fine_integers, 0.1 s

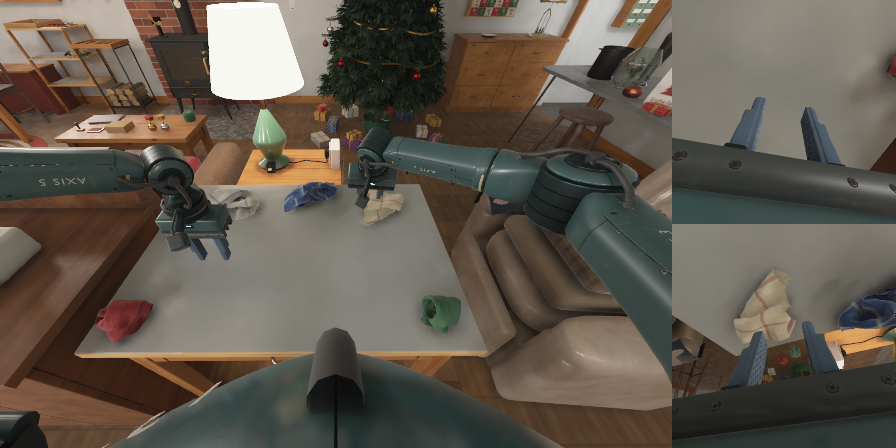R 650 -92 897, 45 -6 -89, 12 99 -1, 40. L 439 261 902, 0 0 -100, -1 100 0, 40. Base. Head 0 45. Camera 111 0 1320, 71 0 -71, 0 -100 0
65036,-9210,89738,1571,26639,-485,4000,43896,26077,90208,-146,31380,41,4044,0,0,0,-6,7865

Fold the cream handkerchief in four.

66153,-9624,86448,1223,26828,-416,4000,43894,26067,90208,-146,31382,41,4044,-1,11,0,-7,7867
